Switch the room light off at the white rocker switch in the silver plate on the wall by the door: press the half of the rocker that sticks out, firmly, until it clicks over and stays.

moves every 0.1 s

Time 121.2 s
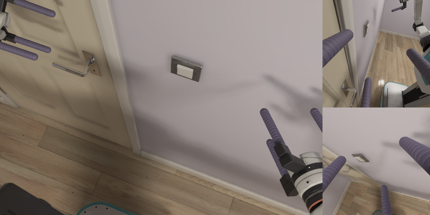C567 R560668316484534593593473526116e584719193 L429677371594525476487463408116e308702320

R499499499500500500460 L499499499
R493502502500500499460
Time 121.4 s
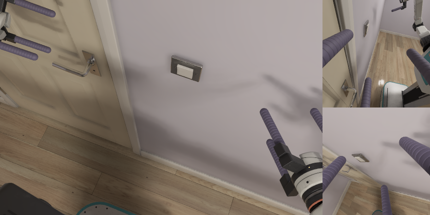C567 R560668316484534593593473526116e584719193 L429677371594525476487463408116e308702321

R484507507499501497460
R473512513499502496500
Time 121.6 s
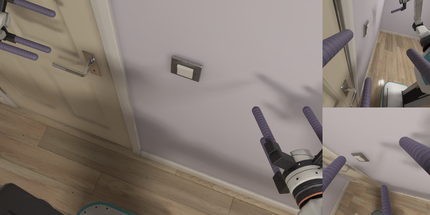C567 R556670318486535592592471525116e585718194 L429677371594525476487463408116e308702321

R464515516499503495500
R459517517498503494500
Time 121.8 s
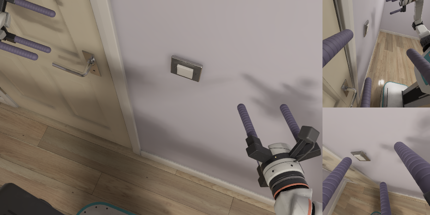C567 R547674322489537592592468524081e586716196 L429677371594525476487463408116e308702321

R456517518498503493460
R455518519498503493460
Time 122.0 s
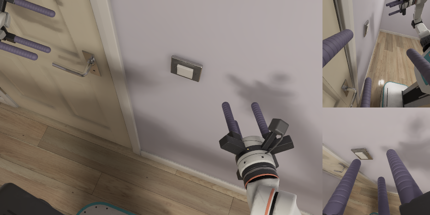C567 R538678327494539592590463522046e587711201 L429677371594525476487463408116e308702321

R455518519498503493460
R456518518498503493464
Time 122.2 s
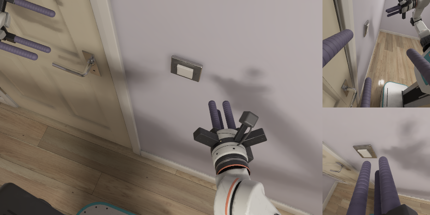C567 R528682331498541591589458520013e589704209 L429677371594525476487463408116e308702321

R458518518499503493500
R461518520499503493500e498465550 L500499498
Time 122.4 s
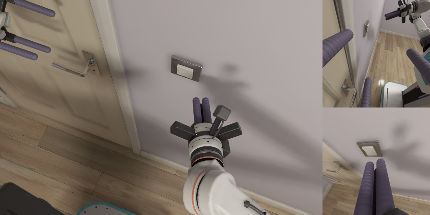C567 R519687336503542591587454519008e589696218 L429677371594525476487463408116e308702321

R465518521498503494500
R473516521498502495500
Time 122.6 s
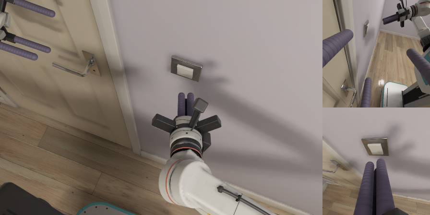C567 R511691341507543590585450518008e588688230 L429677371594525476487463408116e308702320

R484512519499502496500
R493508512
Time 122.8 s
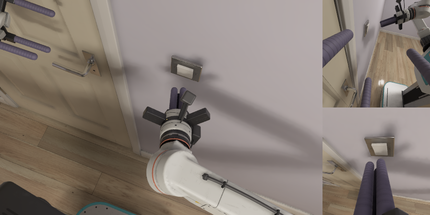C567 R508693346509544589584448517008e586684238 L428677371594525476487463408116e308702320

R498503503
hold
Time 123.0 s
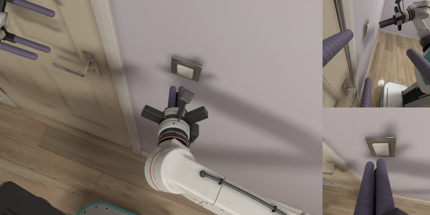C567 R508694346509544590584448517008e585683240 L428677371594525476487463408116e308702320

R501499498
R501499499500500499500
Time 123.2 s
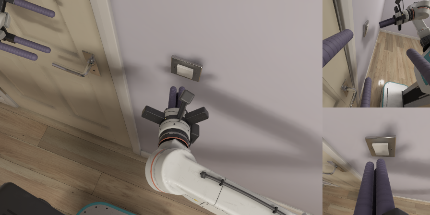C567 R508694346509544590584448517008e585683239 L429677370594525476487463408116e308702320

hold
hold
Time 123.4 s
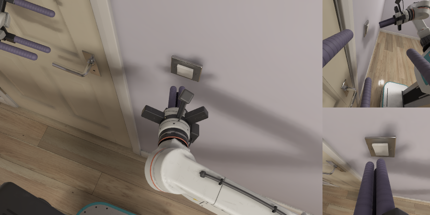C567 R508694346509544589583448517008e585683240 L428677371594525476487463408116e308702320

R500499498
hold
R501498497
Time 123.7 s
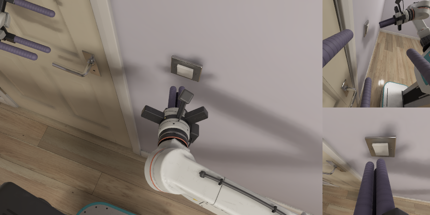C567 R508694346509544589583448517008e585683240 L428677371594525476487463408116e308702320

R501498497
hold
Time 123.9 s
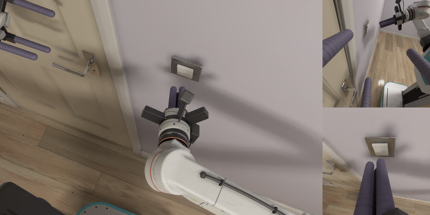C567 R508694346509544590583448517008e585683239 L428677371594525476487463408116e308702320

hold
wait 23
R500505506
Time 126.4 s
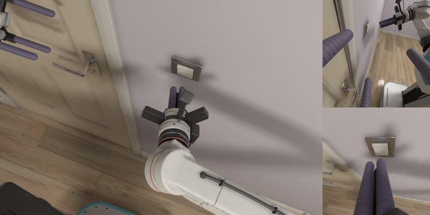C567 R508694346509544589583448517008e585683239 L429677371594525476487463408116e308702320

R500511514
R500515520
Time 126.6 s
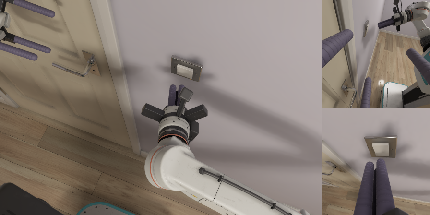C567 R508696349509544589583447517008e585683242 L428677371594525476487463408116e308702320

R500516522
R501512520
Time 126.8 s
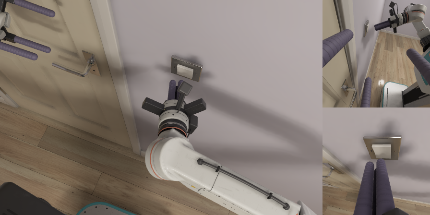C567 R508700354509544589583448517008e585683246 L429677371594525476487463408116e308702320

R503508517
R505503514
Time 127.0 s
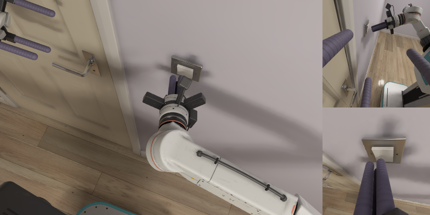C567 R508702359509544589583448517008e584684248 L428677371594525476487463408116e308702320

R506500512
R505499510
